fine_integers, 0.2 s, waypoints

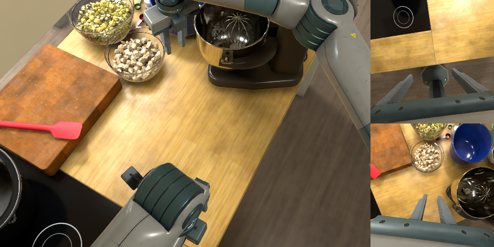R 731 -445 299, 12 -11 -99, -48 -88 4, 35. L 443 -10 337, 0 0 -100, 0 -100 0, 128. Camera 338 75 1019, 29 -39 -87, -86 -50 -6
73091,-44453,29907,29589,-7506,2199,3452,44260,-973,33714,-31400,-16,25,12800

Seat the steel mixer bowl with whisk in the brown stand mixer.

73185,-44293,29960,29590,-7505,2197,3452,44255,-956,33716,-31406,-14,10,12800
